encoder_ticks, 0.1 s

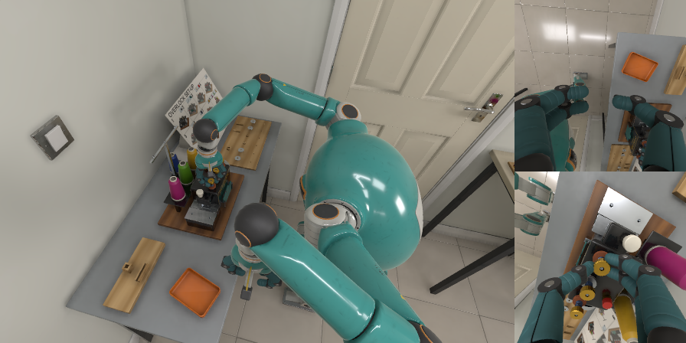R joints 133 28 -83 78 106 -87 46, 491 89 183, 1 0 -100, 85 53 1, 14, tips 0 -16 145, 12 14 146, -12 15 146. L joints 104 145 -47 130 -47 103 27, 233 412 313, 1 0 -100, 100 8 1, 30, tips 0 24 129, 12 -23 131, -12 -23 131. Torso joints 368. Base. Camera 179 618 918, 17 -64 -75, -95 -30 4
3561,2367,1101,2940,3258,1054,2575,14,0,-16,145,12,14,146,-12,15,146,3227,3697,1513,3526,1512,3216,2351,30,0,24,129,12,-23,131,-12,-23,131,368,0,0,2048

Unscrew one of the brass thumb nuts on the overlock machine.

3544,2365,1124,2938,3236,1037,2268,0,0,9,132,12,-4,138,-12,-5,137,3226,3696,1511,3527,1511,3215,2351,30,0,24,129,12,-22,131,-12,-22,131,369,0,0,2048
